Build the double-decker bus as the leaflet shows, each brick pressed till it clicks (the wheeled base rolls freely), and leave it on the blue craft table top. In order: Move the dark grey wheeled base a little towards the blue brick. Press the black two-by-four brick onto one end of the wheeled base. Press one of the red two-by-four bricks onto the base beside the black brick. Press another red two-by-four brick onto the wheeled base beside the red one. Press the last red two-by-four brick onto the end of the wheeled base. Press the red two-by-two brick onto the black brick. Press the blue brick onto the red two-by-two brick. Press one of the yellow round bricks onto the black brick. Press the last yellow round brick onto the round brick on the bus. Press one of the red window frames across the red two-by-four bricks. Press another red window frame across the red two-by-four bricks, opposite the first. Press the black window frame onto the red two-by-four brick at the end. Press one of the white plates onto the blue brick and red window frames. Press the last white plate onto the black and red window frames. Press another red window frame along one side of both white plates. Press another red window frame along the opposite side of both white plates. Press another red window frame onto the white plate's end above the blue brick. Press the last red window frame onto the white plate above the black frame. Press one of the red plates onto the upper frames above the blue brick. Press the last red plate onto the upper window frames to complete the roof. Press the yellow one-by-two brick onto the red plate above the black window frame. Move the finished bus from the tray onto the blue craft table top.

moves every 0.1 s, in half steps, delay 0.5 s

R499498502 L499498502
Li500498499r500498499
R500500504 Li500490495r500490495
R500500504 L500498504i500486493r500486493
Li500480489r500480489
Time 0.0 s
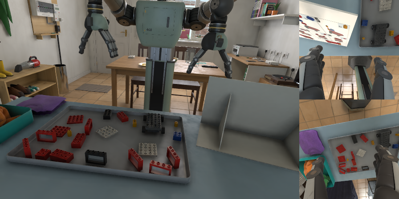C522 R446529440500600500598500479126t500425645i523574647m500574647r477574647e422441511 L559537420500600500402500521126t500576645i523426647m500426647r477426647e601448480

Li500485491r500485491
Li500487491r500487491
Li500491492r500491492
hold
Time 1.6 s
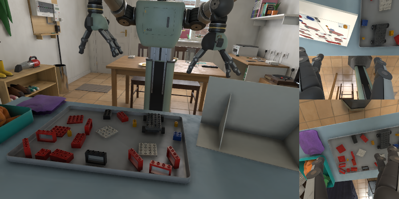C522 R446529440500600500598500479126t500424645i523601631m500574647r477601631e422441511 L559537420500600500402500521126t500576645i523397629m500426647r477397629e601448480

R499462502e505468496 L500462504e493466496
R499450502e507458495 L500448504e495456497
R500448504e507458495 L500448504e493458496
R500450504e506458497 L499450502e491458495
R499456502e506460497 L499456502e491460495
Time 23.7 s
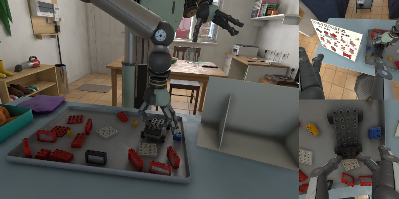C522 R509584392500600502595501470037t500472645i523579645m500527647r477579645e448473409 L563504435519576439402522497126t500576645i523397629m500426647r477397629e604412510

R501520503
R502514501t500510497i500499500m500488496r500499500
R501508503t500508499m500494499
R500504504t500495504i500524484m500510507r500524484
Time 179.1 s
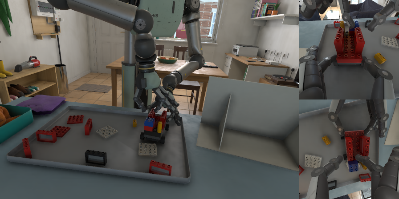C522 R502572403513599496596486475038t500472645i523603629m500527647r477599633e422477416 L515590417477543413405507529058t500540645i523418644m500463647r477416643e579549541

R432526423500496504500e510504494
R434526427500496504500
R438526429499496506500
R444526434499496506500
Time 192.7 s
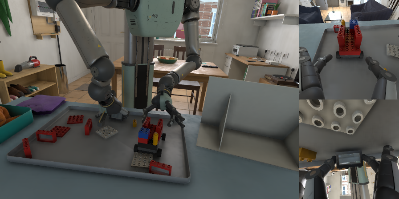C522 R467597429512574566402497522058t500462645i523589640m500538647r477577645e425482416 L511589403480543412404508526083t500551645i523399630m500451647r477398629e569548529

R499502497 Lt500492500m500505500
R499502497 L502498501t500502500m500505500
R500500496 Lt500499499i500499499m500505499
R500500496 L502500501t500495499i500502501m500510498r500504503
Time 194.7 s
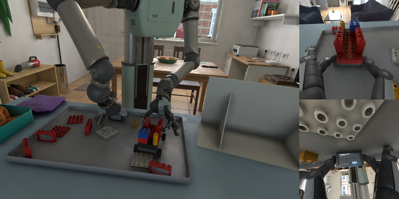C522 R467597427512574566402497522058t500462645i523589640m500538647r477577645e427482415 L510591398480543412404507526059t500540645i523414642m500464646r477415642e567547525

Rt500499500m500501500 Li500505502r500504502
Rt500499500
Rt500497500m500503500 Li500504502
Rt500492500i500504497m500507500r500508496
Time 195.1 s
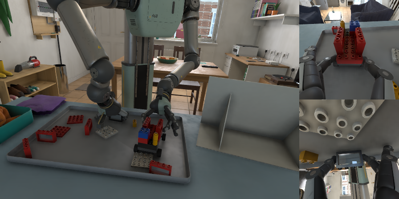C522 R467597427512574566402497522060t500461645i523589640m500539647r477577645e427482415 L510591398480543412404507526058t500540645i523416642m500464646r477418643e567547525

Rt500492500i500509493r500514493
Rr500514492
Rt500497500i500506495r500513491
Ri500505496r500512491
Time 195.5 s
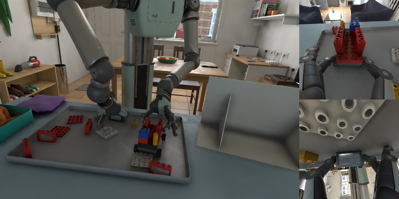C522 R467597427512574566402497522063t500460645i523589640m500540647r477577645e427482415 L510591398480543412404507526058t500540645i523421644m500464646r477422645e567547525

R501496503i500510492 L502500505
R501490503497500501500 L503500515
R500484500493500501500i500508493r500504497 L507500526
R499482502483500502500 L508500536
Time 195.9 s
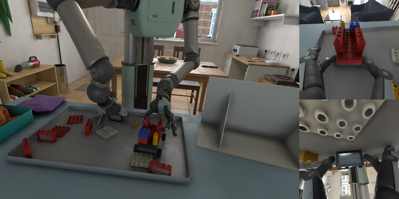C522 R467597427512574566402497522076t500453645i523593637m500546647r477590639e427482415 L510591398480543412404507526058t500540645i523423645m500464646r477422645e567547525

R499484506474500507500 L510500541
R499484506469500506500i500503497 L509500543
R502484505469498506500 L508500540
R502484505469498506500 L508500540e518504525
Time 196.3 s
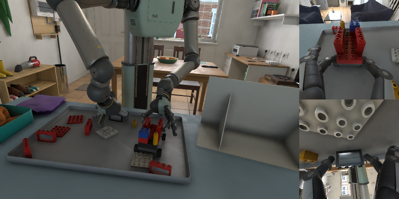C522 R467596427512575565402497522077t500452645i523600632m500547647r477600631e425481416 L510591399480543412404507526058t500540645i523423645m500464646r477422645e568548527

R500484504467500507500 L508500540e521504525
R499484506467500507500 L507500538e516504525
R499484506469500506500 L506500532e512502520
R499484506469500506500 L503500520
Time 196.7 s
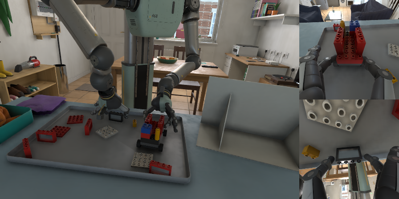C522 R466593427509586550403497522077t500452645i523601631m500547647r477603629e415476420 L512591407480543412404507526058t500540645i523423645m500464646r477422645e572549534

R499486506469500506500
R499488506468500506500
R502488505470500505500t500501500i500502498m500499500
R502490505482500504500t500502500m500496500
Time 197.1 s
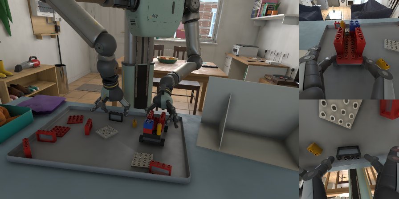C522 R466590427504596528403497522077t500452645i523601631m500547647r477603629e408473424 L514591415480543412404507525058t500540645i523423645m500464646r477422645e576550540

Rt500508500i500499500m500487499r500496503
Rt500501500i500502498m500499500r500501500
R499498502i500504496r500501499
Rt500497500i500504496m500506500 L500500504
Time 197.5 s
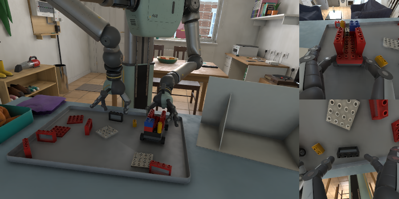C522 R466587427500600505403498523077t500452645i523601631m500547647r477603629e406473426 L514591416480543412404507525058t500540645i523423645m500464646r477422645e576550540

hold
Ri500504496
Ri500504496
R501500503i500507494
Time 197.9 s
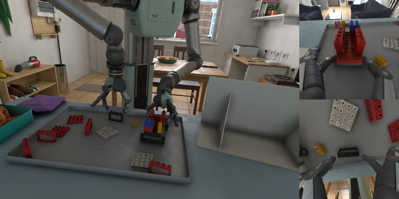C522 R466587427498600500403498523067t500456645i523598633m500540647r477601630e406473426 L514591416480543412404507525058t500540645i523423645m500464646r477422645e576550540

R501504503
R501510503500502500500i500504496
R501516503
R500518504500502500500
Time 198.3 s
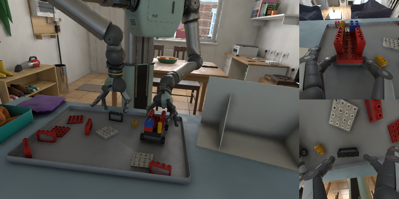C522 R466587427498600500403498523074t500454645i523598633m500545647r477602629e406473426 L514591416480543412404507525058t500540645i523423645m500464646r477422645e576550540

R501514503i500503497
R502510501i500504496e500510500
R501506503i500504496e498514504
R498504504
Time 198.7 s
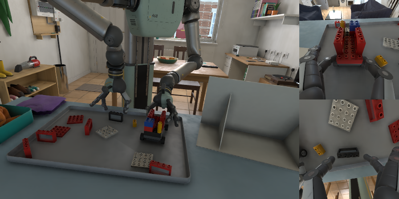C522 R466588428498600501403498524074t500454645i523602630m500545647r477602629e407474425 L514591416480543412404507525058t500540645i523423645m500464646r477422645e576550540

hold
hold
Rt500501500i500504496m500498500
Rt500505500m500495500
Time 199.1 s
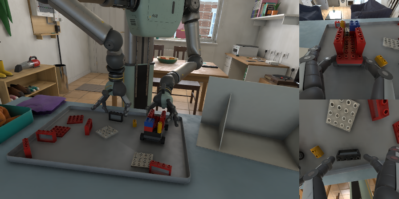C522 R466592428498600501403498524074t500454645i523599632m500545647r477602629e407476425 L514591416480543412404507525058t500540645i523423645m500464646r477422645e576550540

hold
Ri500504496m500495500
Rt500504500m500495500
Rt500505500m500495500
Rm500495500
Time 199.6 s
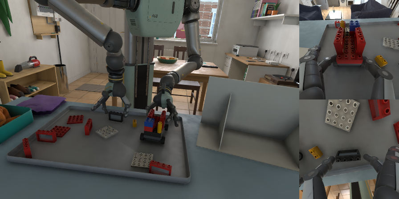C522 R466592428498600501403498524072t500454645i523598633m500544647r477602629e407476425 L514591416480543412404507525058t500540645i523423645m500464646r477422645e576550540

Rt500505499m500492499r500500501
Rt500517497i500502499m500473494r500496504
Rt500529492i500499501m500457484r500494505
R501496503t500533490i500495504m500453480r500492506
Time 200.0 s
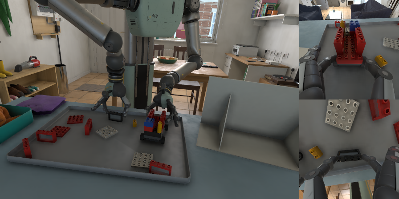C522 R466592428498600501403498524061t500459645i523598633m500538647r477602629e407476425 L514591416480543412404507525058t500540645i523423645m500464646r477422645e576550540

R506488501t500535489i500493505m500452479r500493505
R512480499i500493505r500494505
R519466499i500495504r500493504
R529452497i500494504r500493504
R544438494r500494504
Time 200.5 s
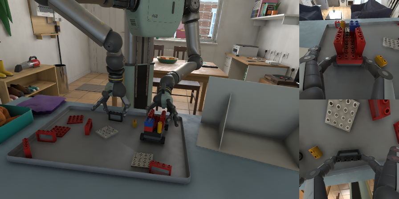C522 R466592428498600501403498524057t500461645i523598633m500536646r477598633e407476425 L514591416480543412404507525058t500540645i523423645m500464646r477422645e576550540

R557430491i500497502r500493504
R570430487500498500500i500498501r500493504
R580434486
R584450486
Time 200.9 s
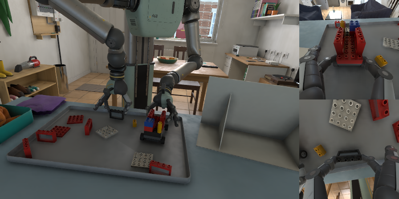C522 R469587427498600501403498524056t500462644i523591639m500536646r477590639e409474424 L514591416480543412404507525058t500540645i523423645m500464646r477422645e576550540

R593464483t500533490i500498501r500497501e596468460 Le497500496
R595486482e603468464
R593506483500498500500i500497501r500497501e603488473
R575526487e582510482
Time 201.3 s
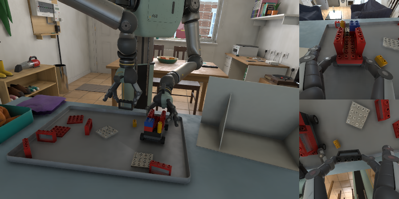C522 R482572424499600500403499524056t500462644i523586642m500536646r477582643e419470417 L514591416480543412404507525058t500540645i523423645m500464646r477422645e576550540

R551536493i500497501
R531532496498500499500i500496502
R519522499
R507512499
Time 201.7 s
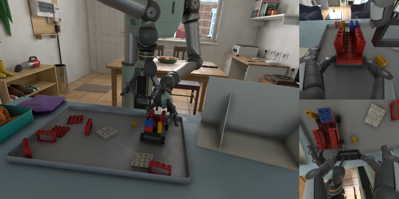C522 R505568420498600501403498523056t500462644i523584643m500536646r477578645e440465410 L514591416480543412404507525058t500540645i523423645m500464646r477422645e576550540

R501504503
R501500503
hold
hold
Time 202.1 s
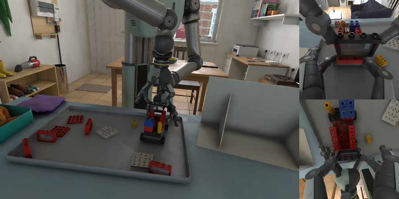C522 R512574418498600501403498523056t500462644i523580644m500536646r477578645e450469408 L514591416480543412404507525058t500540645i523423645m500464646r477422645e576551540

R504500502496498503500
R507504499494498503500
R505504498495500502500
R501504498
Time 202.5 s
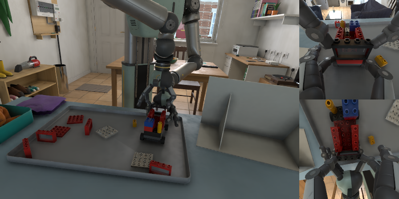C522 R513575418498600500403498523056t500462644i523579645m500536646r477578645e450469408 L514591416480543412404507525058t500540645i523423645m500464646r477422645e576551540

R498504499
R498504499
hold
R499502502
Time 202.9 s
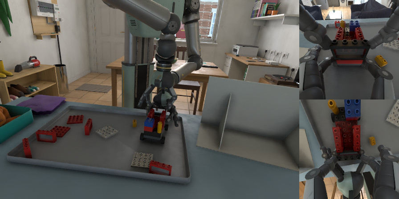C522 R514576417497600497403498522056t500462644i523579645m500536646r477578645e453470408 L514591416480543412404507525058t500540645i523423645m500464646r477422645e576551540

R500502500
hold
R502498501
R505498503
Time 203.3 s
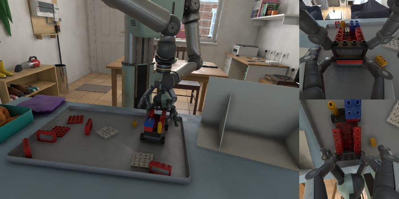C522 R514577417497600497403498522056t500462644i523579645m500536646r477578645e452470408 L514591416480543412404507525058t500540645i523423645m500464646r477422645e576551540

R503498506
R501500507
R498500504
R496500500
